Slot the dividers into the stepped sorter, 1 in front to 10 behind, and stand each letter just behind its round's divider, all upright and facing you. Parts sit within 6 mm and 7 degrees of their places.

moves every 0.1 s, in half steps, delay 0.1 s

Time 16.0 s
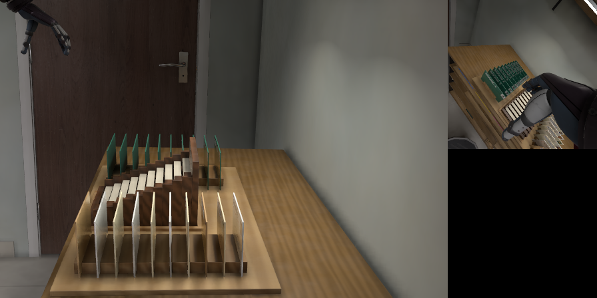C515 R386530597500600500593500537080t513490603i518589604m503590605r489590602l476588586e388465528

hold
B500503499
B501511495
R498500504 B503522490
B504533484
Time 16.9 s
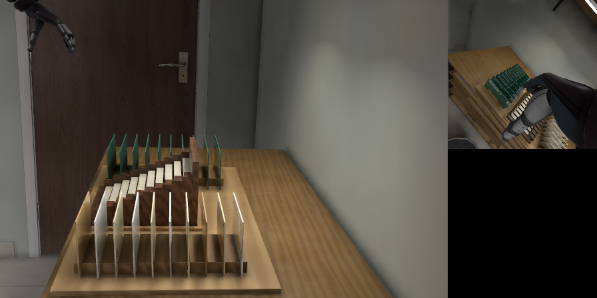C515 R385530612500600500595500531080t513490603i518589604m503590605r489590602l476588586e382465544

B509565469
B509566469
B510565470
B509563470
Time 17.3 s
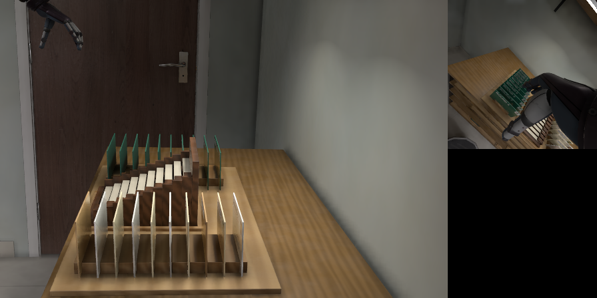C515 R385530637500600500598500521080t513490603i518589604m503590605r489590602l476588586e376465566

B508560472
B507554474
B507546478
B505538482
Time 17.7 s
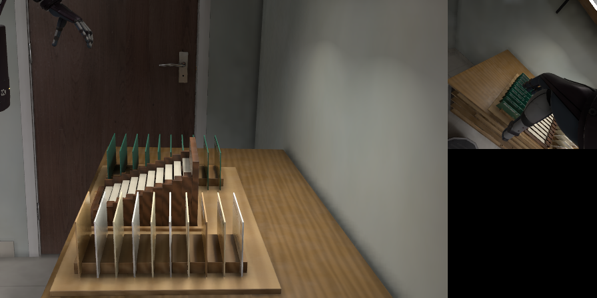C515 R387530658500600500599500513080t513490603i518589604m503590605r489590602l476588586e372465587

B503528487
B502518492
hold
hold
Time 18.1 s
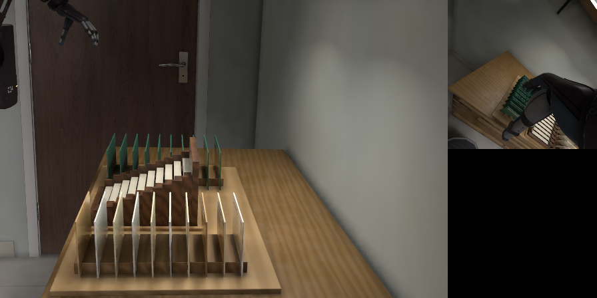C515 R389531666500600500600500509080t513490603i518589604m503590605r489590602l476588586e371465598

hold
hold
hold
hold
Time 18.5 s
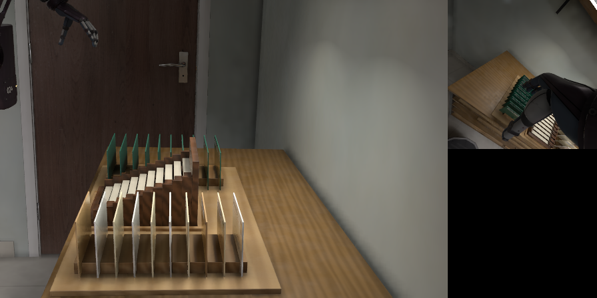C515 R389530665500600500600500509080t513490603i518589604m503590605r489590602l476588586e371465598

hold
hold
hold
Rr500499500
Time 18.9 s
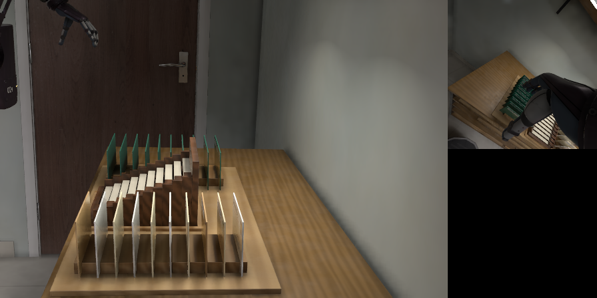C515 R389530665500600500600500509080t513490603i518589604m503590605r489590602l476588586e371465599

Ri501500500m501500500r500483501l501493503
Ri502500500r501456489l503469505
Rm502500500r502447464l506449489
Rr502464455l505454464
Rr501487465l504476460
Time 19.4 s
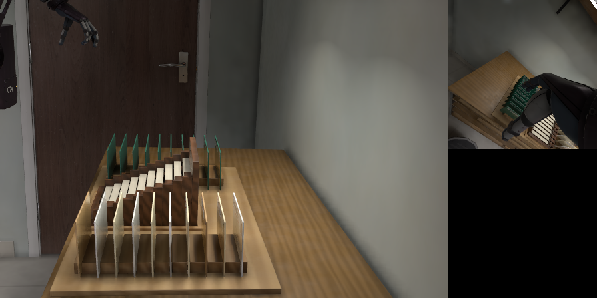C515 R389530666500600500600500509080t513490603i519589604m504590605r490547591l478556590e371465599

Rl501496475
Rr500500496l500500494
R500498502t500505501i500493501m500494500r500500498l500501498
R504490500t500512501i500485501m500488500r500500499
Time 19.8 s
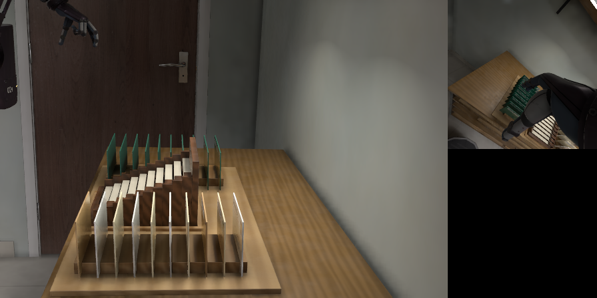C515 R389530666500600500600500509080t513489603i520589604m505590605r491534557l482532552e371465599

R510478496t500512501m500488500
R531468487t500512500i500489500m500488500
R555468478t500512500i500489500m500488500
R581488468t500512500i500488500m500488500
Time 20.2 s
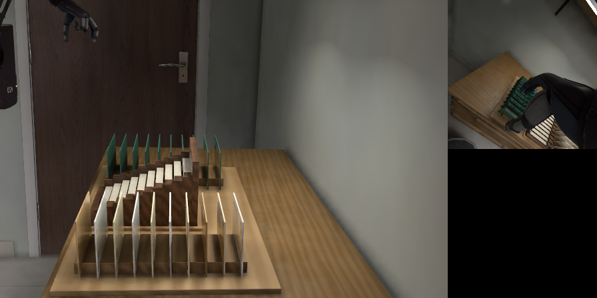C515 R390527665500600500600500510063t513501605i520575605m505578605r491534555l482533551e372465596

R596516464t500513500i500488500m500488500e544522462
R600540461t500511500i500488500m500488500e549526466
R594552462t500510500i500489500m500488500e551532470
R590562464t500510500i500494500m500495500e553536472
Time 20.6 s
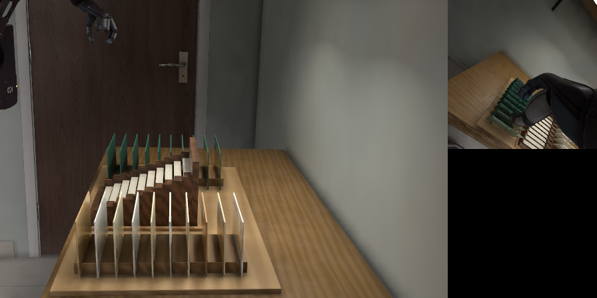C515 R410528657499600500600501510031t513517605i520559606m505561605r491534555l482533551e381469588

R588566464t500503500i500496500m500494500e551540476
R587568466t500504500e549540480
R585570466t500502499i500497499m500497499l501500499e547544482
R583572466t500508498i500496499m500496499r500500498l501500498e547548484
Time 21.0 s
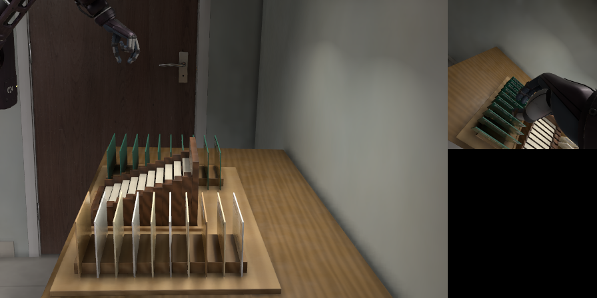C515 R429541649499600500600501509016t513524605i520552606m505553606r491534555l482533551e392477583

R583572466t500502500i500501500m500499500r501500500l501500500e545550486
R583574468i500502500m500501500r500500501
R581576468r500500501l500500501
R581578468m500501500
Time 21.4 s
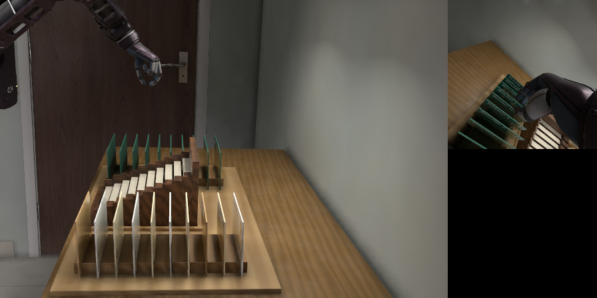C515 R446556642499600500600501510010t513528604i520551605m505551605r492534555l483533550e402488580

R579578468e543576486
R575582471e542582488
R567584475e538584488
R551582482e532582493
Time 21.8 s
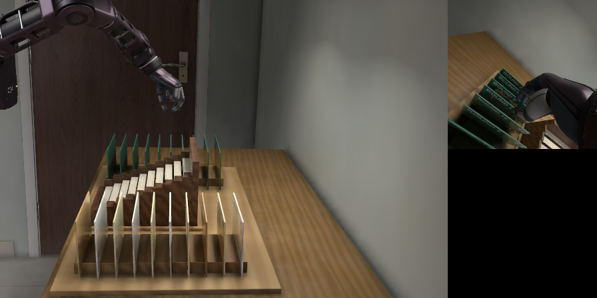C515 R463573635499600500600501510012t513527605i520552605m505552605r492534555l482533550e411502577

R533574486e524570497
R516556495
R504534500
R500516502
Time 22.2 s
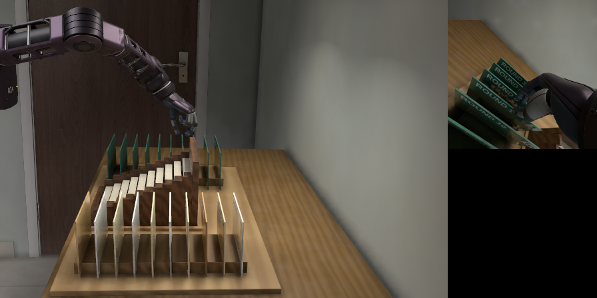C515 R471589632499600500600501510012t513527605i520552605m505552605r492534555l482533550e416516576

R498504502
hold
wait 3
R496496504
hold
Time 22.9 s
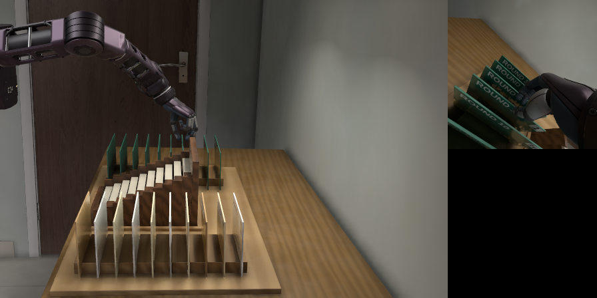C515 R471591632500600500600500509012t513527605i520552605m505552605r492534555l482533550e416518576

hold
hold
R498506502
R498514504
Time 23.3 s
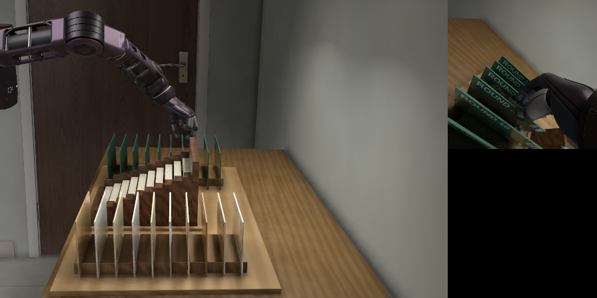C515 R471591632500600500600500509012t513527605i520552605m505552605r492534555l482533550e416518576

R498526504
R496532502t500505500i500496500m500495500
R496528502
R498516502t500505500i500496500m500495500
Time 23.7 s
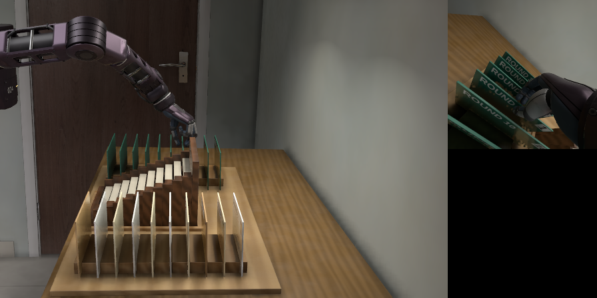C515 R471595632500600500600500509011t513528605i520551605m505551605r492534555l482533550e417521577

Rt500505500i500496500m500495500e502512498
Rt500505500i500496500m500495500
Rt500502500i500496500m500499500
Rt500500499i500495500
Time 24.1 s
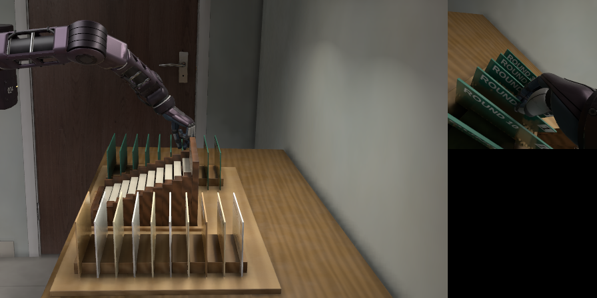C515 R471598632500600500600500509001t513533605i520546605m506545606r492534555l482533550e417523577

Rt500507497i499499499m499497498l500500499
Rt501513495i499497498m499494497r500500498l500500498
R498488502t501517494i499496497m499493497
R498472502t502515495i499495498m500493497r500500497l501500498e498492492
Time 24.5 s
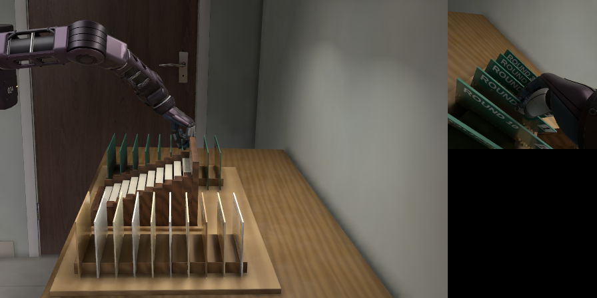C515 R471598632500600500600500509000t513533604i520545605m505545605r492534555l482533550e417523577

R496446502l501500498e493478486
R496424498t501513495m500492496r500500498
R496402494498500498500i498494497r500500498l500500498
R493390486500500496500
